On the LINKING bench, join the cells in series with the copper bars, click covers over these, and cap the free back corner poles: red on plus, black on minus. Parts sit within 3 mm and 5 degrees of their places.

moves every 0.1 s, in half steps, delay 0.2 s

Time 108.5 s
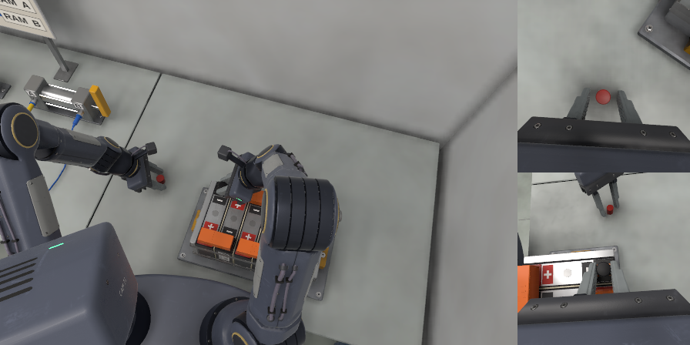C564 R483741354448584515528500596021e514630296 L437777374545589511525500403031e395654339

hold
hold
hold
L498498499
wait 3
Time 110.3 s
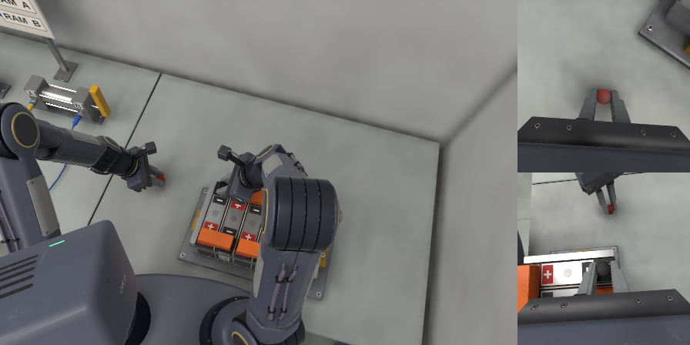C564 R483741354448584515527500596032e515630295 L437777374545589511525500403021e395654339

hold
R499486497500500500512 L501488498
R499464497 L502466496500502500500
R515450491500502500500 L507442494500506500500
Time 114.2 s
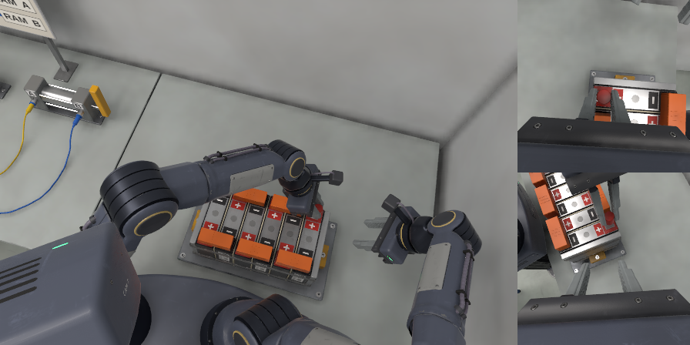C564 R562721317458587528555500583045e547638241 L542736336544589488473500404021e457647307

R496498498
hold
L498500499
L498506499
L498514499
L496518498
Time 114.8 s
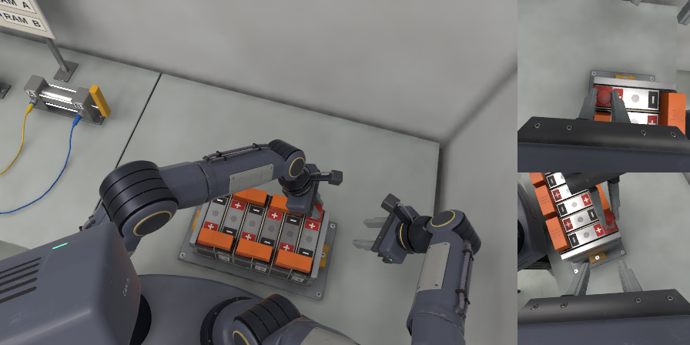C564 R562721317458587528555500583045e547638241 L542736337544589488473500404021e457647308

L496518498
L499520497
L499522497
L499516497
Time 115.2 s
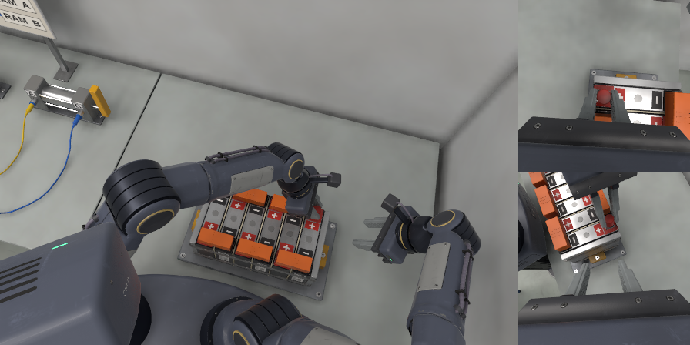C564 R562721317458587528555500583045e547638241 L542740337544589488473500404021e458649309

L499514497
hold
hold
L499508497
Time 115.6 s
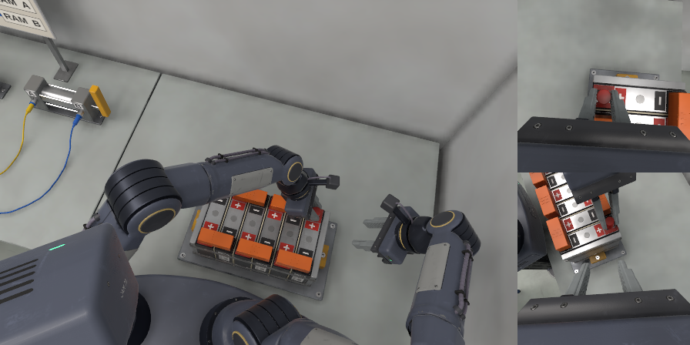C564 R562721317458587528555500583045e547638241 L542741336545588488473501404021e458649309

L498502499500500500500
L496498498
L496496498
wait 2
L496494498500500500512
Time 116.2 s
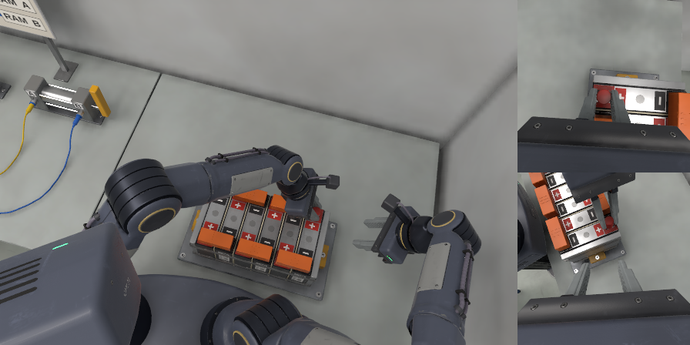C564 R562721317458587528555500583045e547638241 L542741336545588488473501404021e458648309

hold
hold
hold
hold
hold
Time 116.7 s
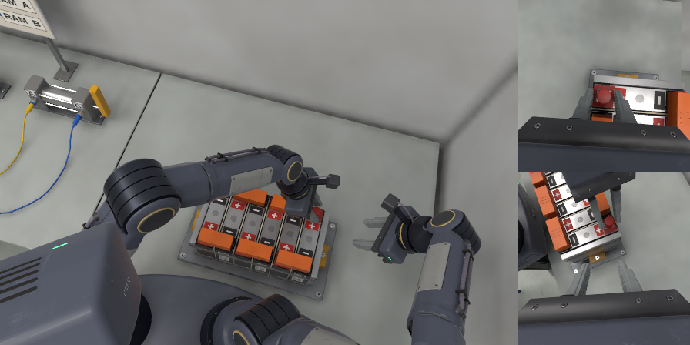C564 R562721317458587528555500583045e547638241 L542740337545588488473501404033e457648309

L499488497500500500512
L499464497
L483450499500498500500
L453450504500496500500
L427458509498492499500
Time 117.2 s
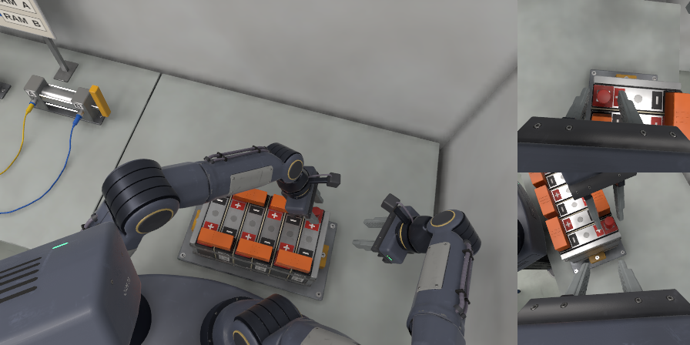C564 R562721317458587528555500583045e547638241 L542736336545588488473501404045e455645307

L411466511499490497500
L405474510500492500500
L403476509500492500500
L400478511500490500500
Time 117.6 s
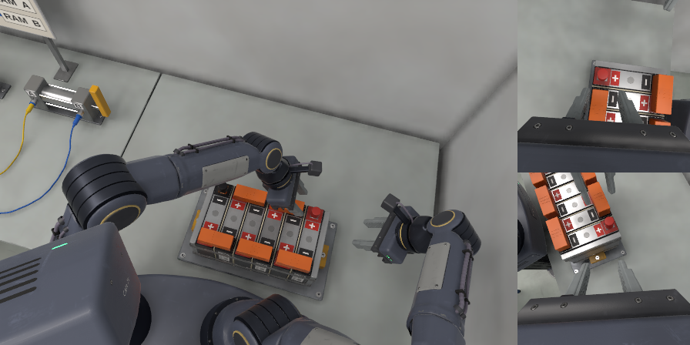C564 R562721317458587528555500583045e547638241 L526728339547588490479500402045e441636305

L400480511500490500500
L400482511500490500500
L400484512498490499500
L400486511498492499500
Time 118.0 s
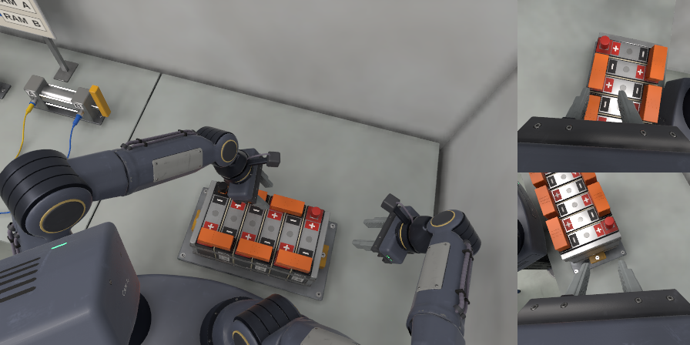C564 R562721317458587528555500583045e547638241 L505723341548588494486501401045e424630302

L400486512500490500500
L400488511500490500500
L398490510500490500500
L400492512500492500500
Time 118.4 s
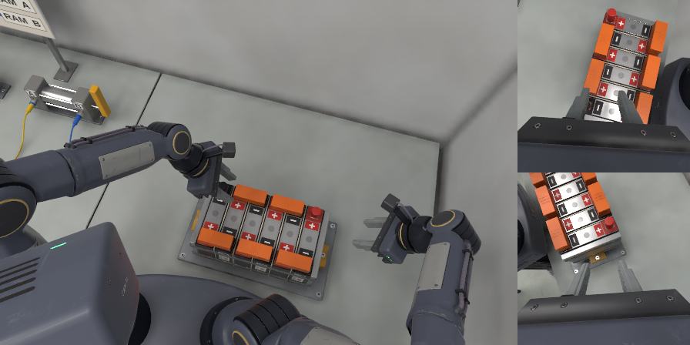C564 R562721317458587528555500583045e548638241 L484720344549587497493500400045e408627297

L400494512500492500500
L411500511500490500500
L432508507500492500500
L462510504500494500500
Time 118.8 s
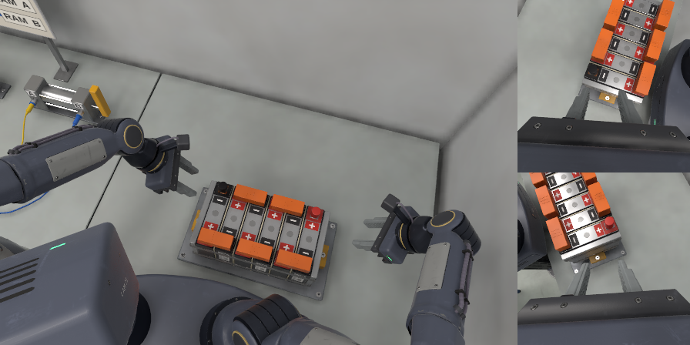C564 R562720317458587528555500583045e548638241 L463719347550587500500500400045e394627291

L482506501
hold
hold
hold
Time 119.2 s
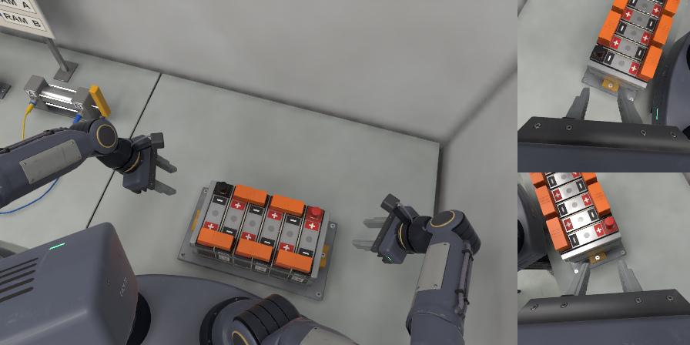C564 R562720317458587528555500583045e548638241 L456720348550587502504500400045e392627290

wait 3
L500500500
hold
hold
L499498497
hold
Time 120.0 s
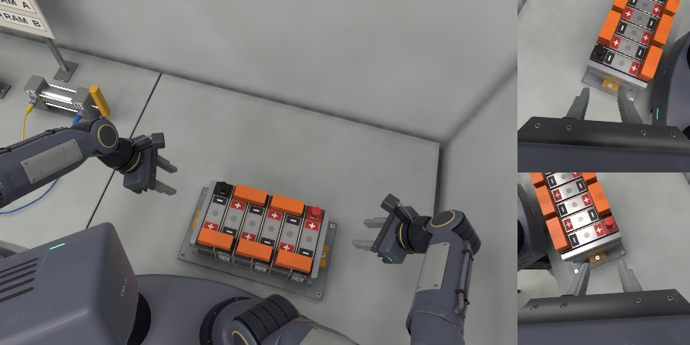C564 R562720317458587528555500583045e548638241 L456721348550587502504500400045e393627291

hold
hold
hold
hold
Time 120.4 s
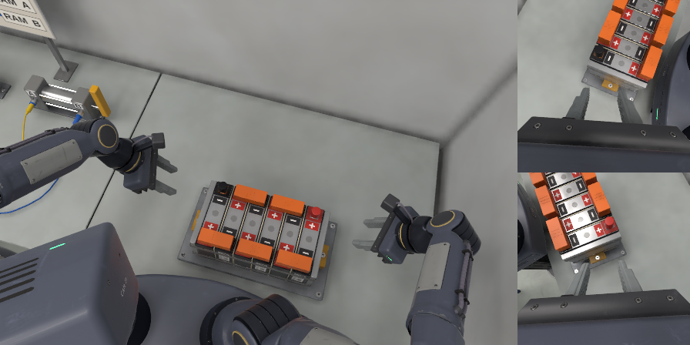C564 R562720317458587528555500583045e548638241 L456720348550587502504500400045e392627290

hold
hold
hold
hold
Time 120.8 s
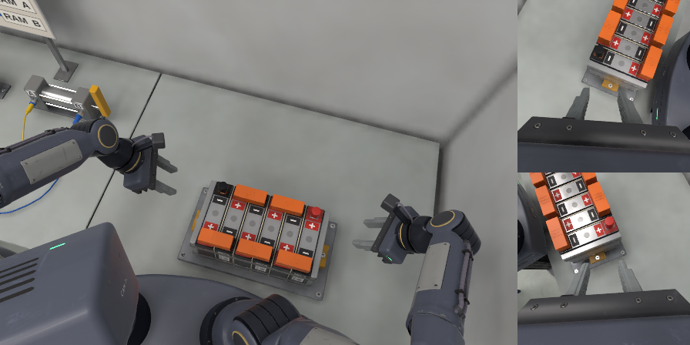C564 R562720317458587528555500583045e548638241 L456720348550587502504500400045e392627290

done
